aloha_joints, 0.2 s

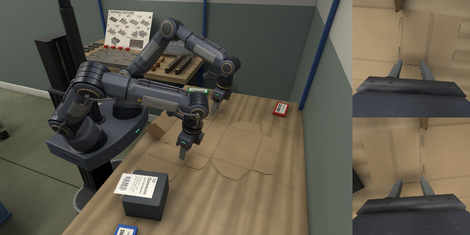R joints -10 48 11 68 -19 83 26, 525 -86 881, -22 6 -97, 0 100 6, 48. L joints -3 40 -4 71 -14 82 6, 523 228 881, -21 -6 -97, -1 100 -6, 48. Torso joints 408. Base. Camera 805 -650 1471, -40 72 -57, 88 47 -3
[-0.060, 0.699, -0.069, 1.242, -0.237, 1.428, 0.101, 0.44, -0.171, 0.829, 0.191, 1.189, -0.340, 1.447, 0.450, 0.44, 0.408, 0.000, 0.000, 0.000]

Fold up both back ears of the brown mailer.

[-0.023, 0.685, -0.061, 1.253, -0.242, 1.244, 0.064, 0.44, -0.145, 0.799, 0.178, 1.229, -0.391, 1.258, 0.425, 0.44, 0.408, 0.000, 0.000, 0.000]
